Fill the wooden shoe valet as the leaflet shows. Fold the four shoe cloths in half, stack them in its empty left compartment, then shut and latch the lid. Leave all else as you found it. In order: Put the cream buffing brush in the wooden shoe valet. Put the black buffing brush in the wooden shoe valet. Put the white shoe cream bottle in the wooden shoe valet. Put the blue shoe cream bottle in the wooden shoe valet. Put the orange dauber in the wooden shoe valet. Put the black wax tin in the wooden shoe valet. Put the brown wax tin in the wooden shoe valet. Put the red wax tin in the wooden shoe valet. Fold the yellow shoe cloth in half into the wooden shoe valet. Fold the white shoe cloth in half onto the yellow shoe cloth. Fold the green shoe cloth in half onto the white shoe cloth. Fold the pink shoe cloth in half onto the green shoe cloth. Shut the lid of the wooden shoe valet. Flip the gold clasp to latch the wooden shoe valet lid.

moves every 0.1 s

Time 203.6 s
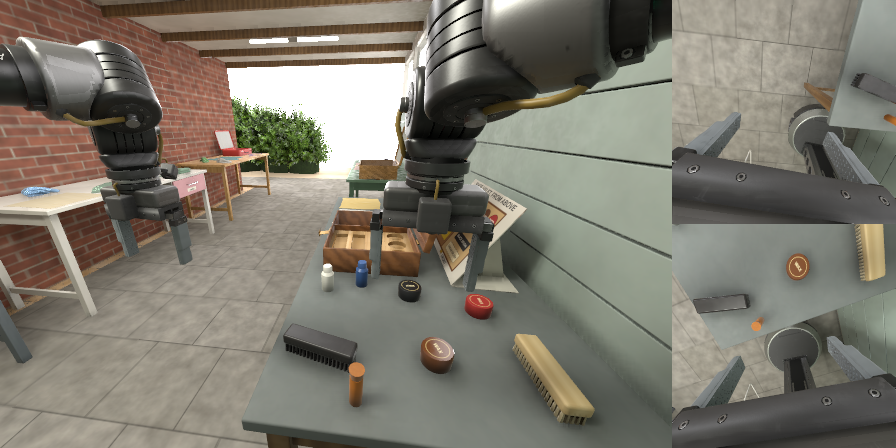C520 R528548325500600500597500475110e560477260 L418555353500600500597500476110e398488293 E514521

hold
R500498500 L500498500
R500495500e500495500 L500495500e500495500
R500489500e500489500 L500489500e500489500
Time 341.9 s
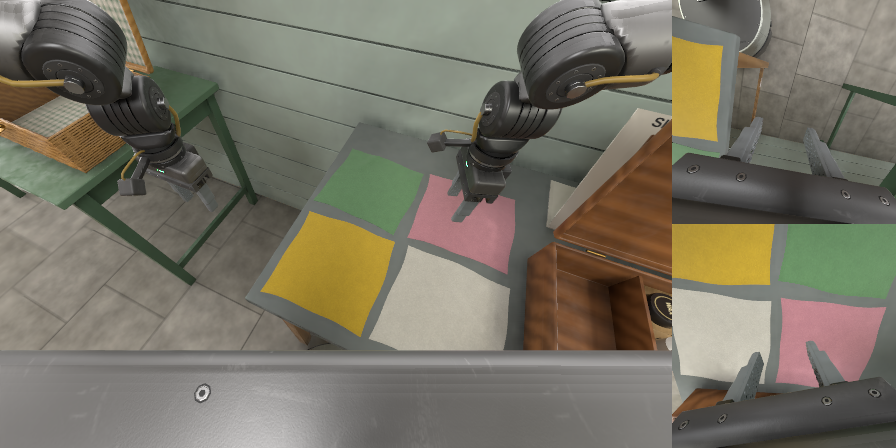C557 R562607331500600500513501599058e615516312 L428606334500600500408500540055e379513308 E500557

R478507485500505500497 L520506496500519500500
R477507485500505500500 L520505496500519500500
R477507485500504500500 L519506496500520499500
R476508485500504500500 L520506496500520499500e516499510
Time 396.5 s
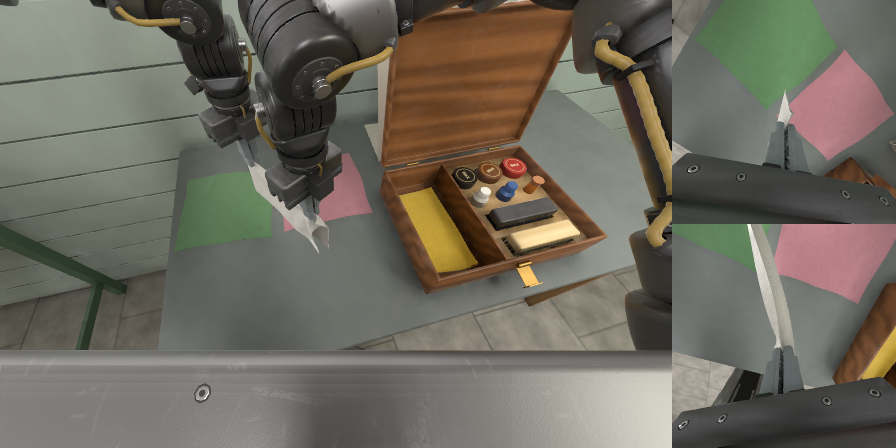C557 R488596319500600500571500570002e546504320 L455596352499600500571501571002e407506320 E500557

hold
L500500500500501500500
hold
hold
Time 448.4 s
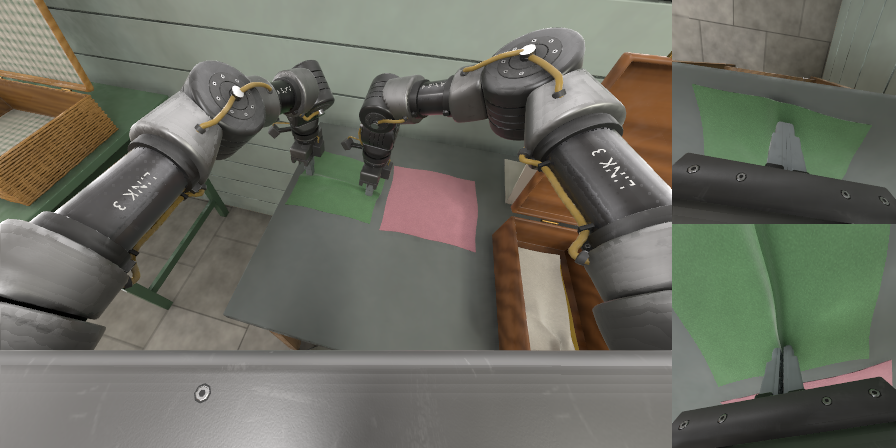C557 R524645372500600500535500594002e563545333 L480641389500600500535500594006e459553331 E500557

L500500500500500500540
L500500501500500500535
hold
hold
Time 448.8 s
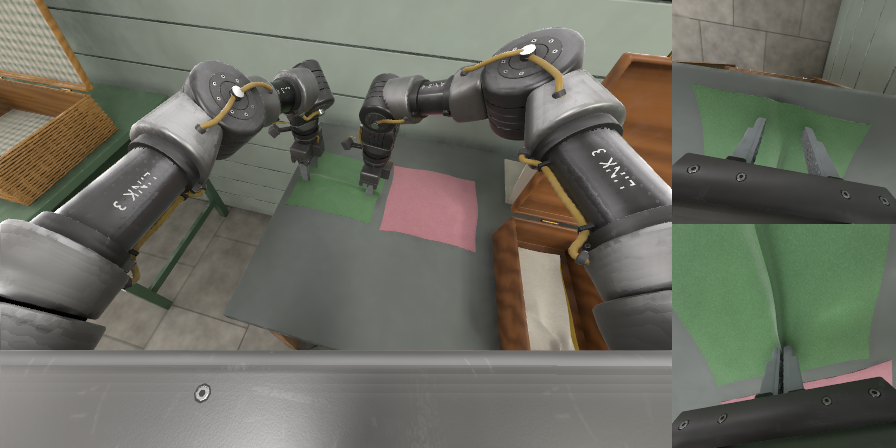C557 R524645372500600500535500594002e563545333 L480641389500600500535500594048e459553331 E500557

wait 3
L500502500
L501504500
L501506500
L501507501
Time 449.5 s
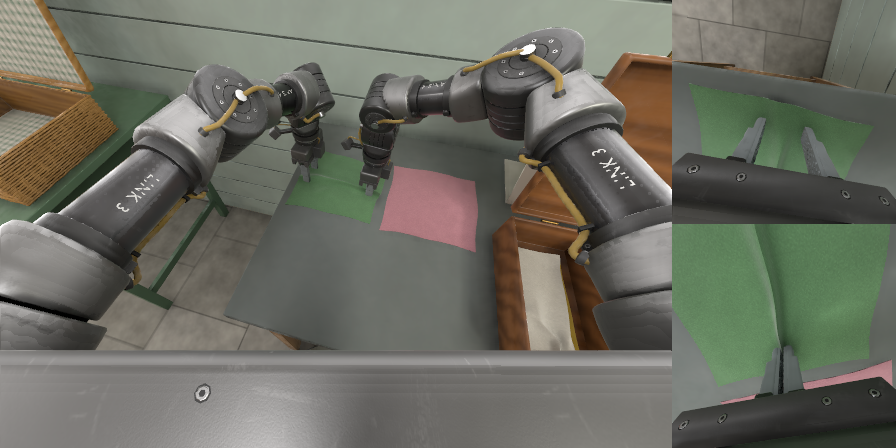C557 R524645372500600500535500594002e563545333 L480642389500600500535500594048e459554331 E500557

L500507501
L500506500
L500504501
L500504501
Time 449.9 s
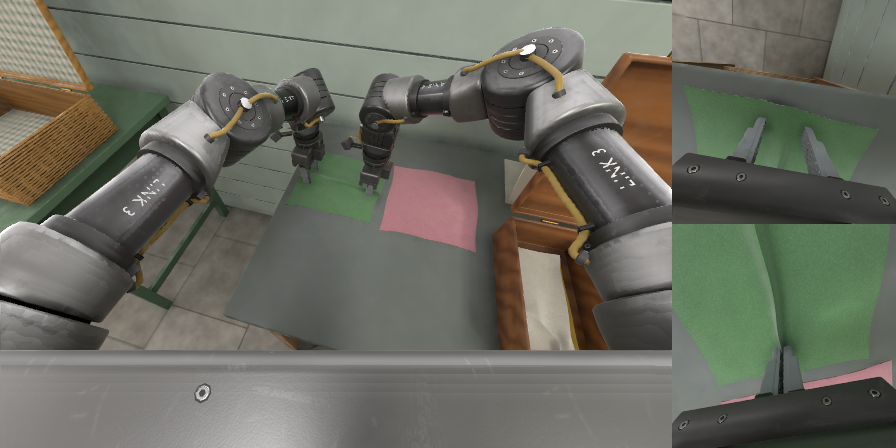C557 R525645372500600500535500594002e563545333 L480645389500600500535500594048e460556330 E500557

L501504500
L500503500
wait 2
L500503500500500500495
hold
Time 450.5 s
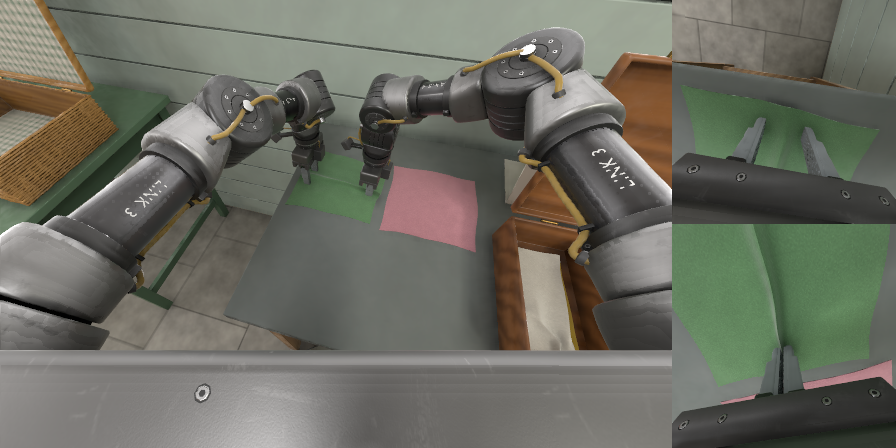C557 R524645372500600501535499594002e563545333 L480645389500600500535500594048e460556330 E500557

L500503500500500500495
hold
L500503500500500500495
hold
hold
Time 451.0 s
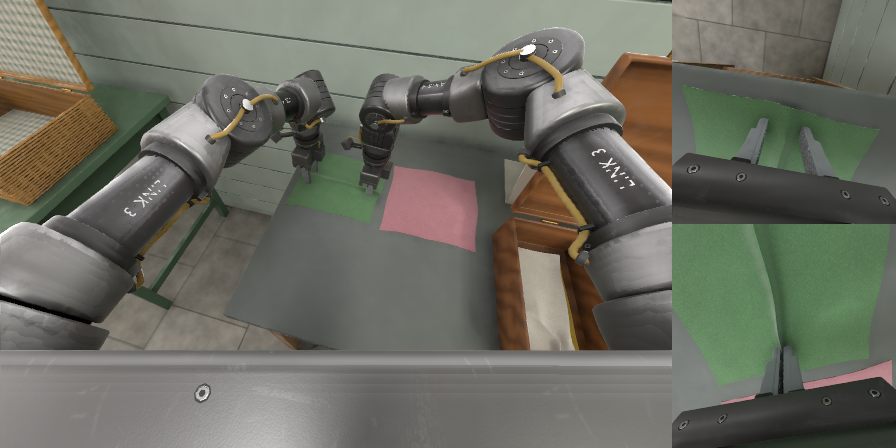C556 R524645372500600501535499594002e563545333 L480645389500600500535500594040e460556330 E500557

hold
hold
hold
L501503501500500500495
hold
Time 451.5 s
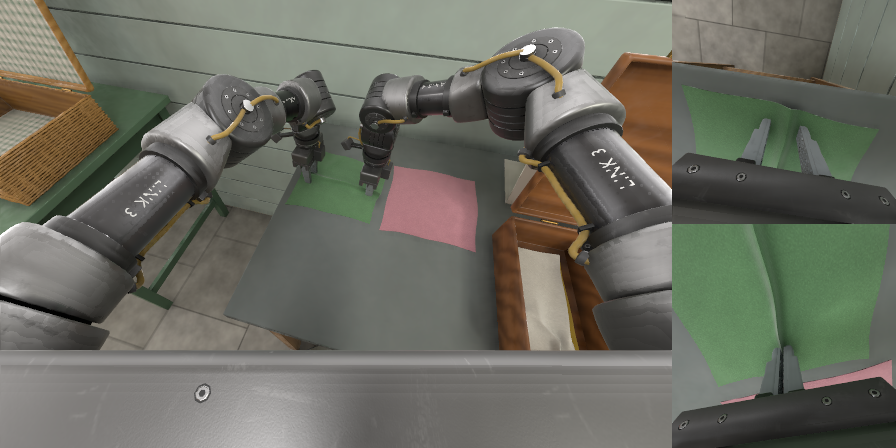C556 R525645372500600501535499594002e563545333 L481645389500600500535500594036e460556330 E500557

hold
hold
L500503501500500500495
hold
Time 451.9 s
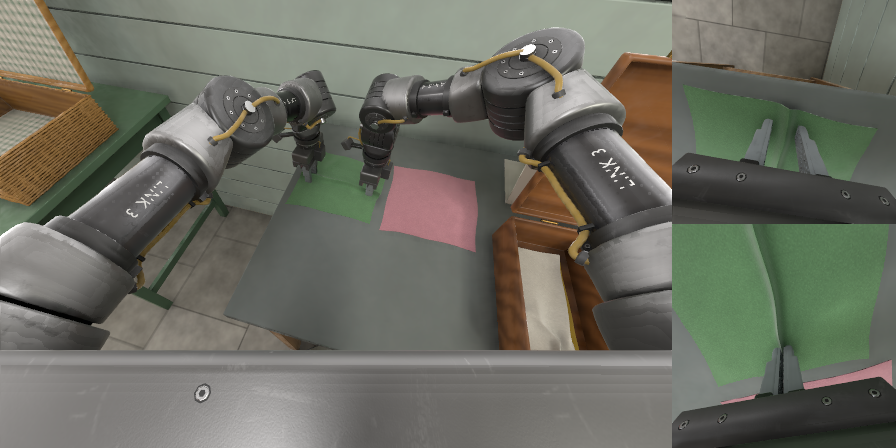C557 R525645372500600501535499594002e563545333 L481645389499600500535500594031e461557330 E500557

hold
hold
L500503500500500499496
hold
hold
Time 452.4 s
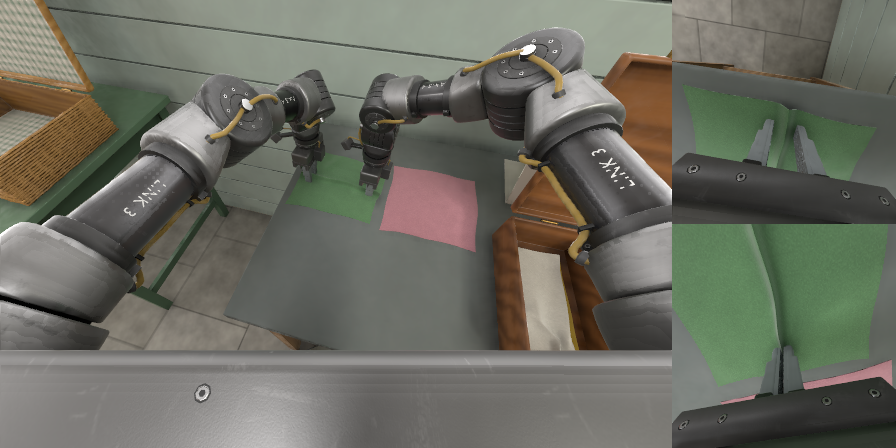C557 R524645372500600501535499594002e563545333 L481645389500600501535499594028e460556330 E500557

hold
L500503500499500500495
hold
hold
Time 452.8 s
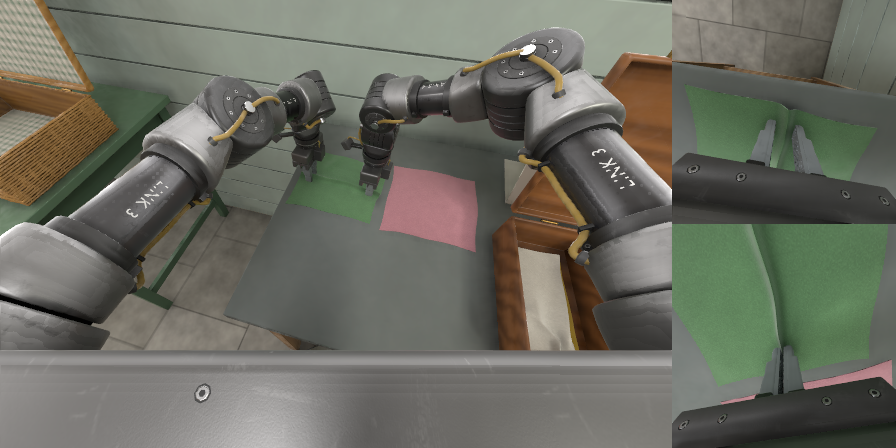C557 R524645372500600501535499594002e563545333 L481645389500600500535500594024e461557330 E500557

L500503501500500500500
L500503500500500500496
hold
L500503500
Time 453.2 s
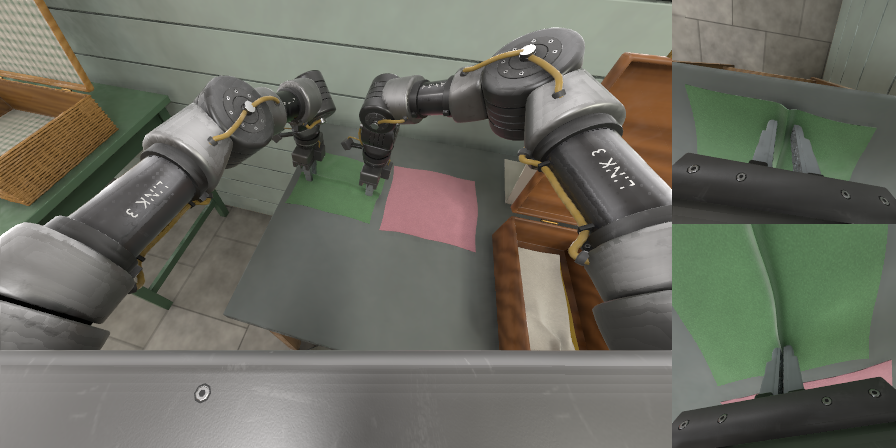C557 R524645372500600501535499594002e563545333 L481645389500600500535500594020e461557330 E500557

hold
L500503500500500500495
hold
hold
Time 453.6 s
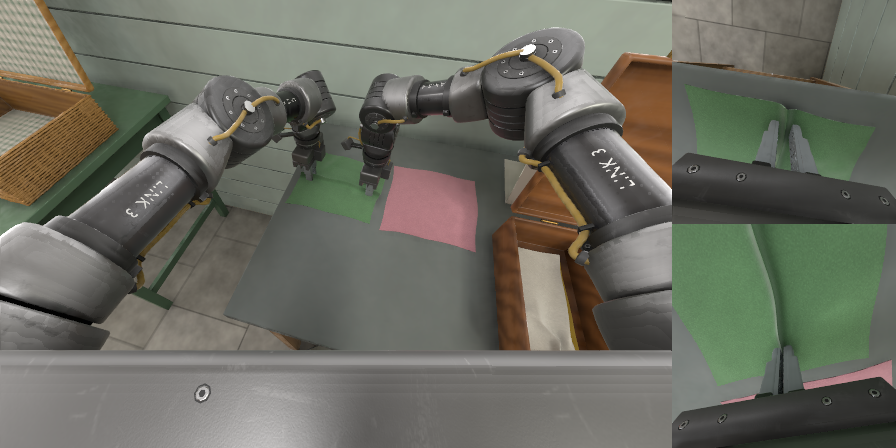C557 R524645372500600501535499594002e563545333 L481645389500600501535500594016e461556330 E500557

hold
L500503500499500500495
hold
hold
